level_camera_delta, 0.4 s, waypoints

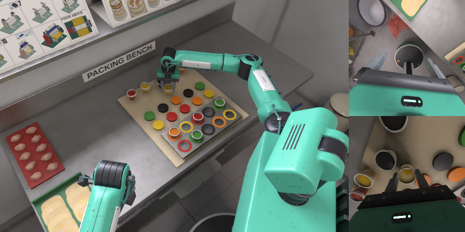R -3 1033 969, 0 100 0, 100 0 -9, 48. L -134 822 277, 0 100 0, 35 0 94, 110. Base. Camera 1083, 2 80 60, 100 -3 0

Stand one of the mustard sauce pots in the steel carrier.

R563463470500500500494 L501500500500500500500 B500500500
